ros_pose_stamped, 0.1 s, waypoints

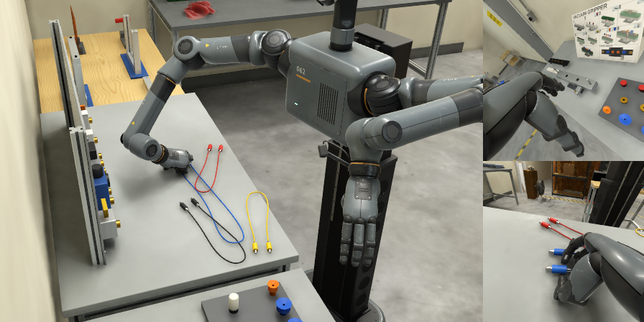R 357 -410 1, -23 -45 -87, -90 44 0, 11, tips 17 27 107, 26 65 109, 6 44 75, -13 40 67. L 441 435 303, 0 0 -100, -71 -71 0, 96, tips 17 13 122, 29 -106 123, 6 -107 125, -18 -107 121. Base. Camera 1175 1002 1075, -52 -66 -54, -80 61 2
right_pose: {position: {x: 0.3570, y: -0.4103, z: 0.0014}, orientation: {x: 0.509, y: -0.821, z: 0.135, w: 0.221}}
right_gripper: {position: 0.0108}
right_thumb: {thumb_x: 0.0174, thumb_y: 0.0270, thumb_z: 0.1071}
right_index: {index_x: 0.0256, index_y: 0.0650, index_z: 0.1089}
right_middle: {middle_x: 0.0056, middle_y: 0.0437, middle_z: 0.0751}
right_ring: {ring_x: -0.0131, ring_y: 0.0403, ring_z: 0.0669}
left_pose: {position: {x: 0.4409, y: 0.4346, z: 0.3032}, orientation: {x: 0.924, y: -0.383, z: -0.002, w: 0.001}}
left_gripper: {position: 0.0960}
left_thumb: {thumb_x: 0.0169, thumb_y: 0.0126, thumb_z: 0.1220}
left_index: {index_x: 0.0291, index_y: -0.1060, index_z: 0.1235}
left_middle: {middle_x: 0.0056, middle_y: -0.1069, middle_z: 0.1246}
left_ring: {ring_x: -0.0180, ring_y: -0.1070, ring_z: 0.1210}
base: {forward: 0.0000, left: 0.0000, turn_left: 0.000}

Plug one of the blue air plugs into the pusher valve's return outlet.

right_pose: {position: {x: 0.3571, y: -0.4101, z: -0.0006}, orientation: {x: 0.506, y: -0.823, z: 0.137, w: 0.217}}
right_gripper: {position: 0.0039}
right_thumb: {thumb_x: 0.0174, thumb_y: 0.0311, thumb_z: 0.1081}
right_index: {index_x: 0.0256, index_y: 0.0600, index_z: 0.1089}
right_middle: {middle_x: 0.0056, middle_y: 0.0446, middle_z: 0.0748}
right_ring: {ring_x: -0.0131, ring_y: 0.0401, ring_z: 0.0675}
left_pose: {position: {x: 0.4403, y: 0.4345, z: 0.3030}, orientation: {x: 0.921, y: -0.389, z: -0.002, w: 0.002}}
base: {forward: 0.0003, left: 0.0000, turn_left: -0.001}
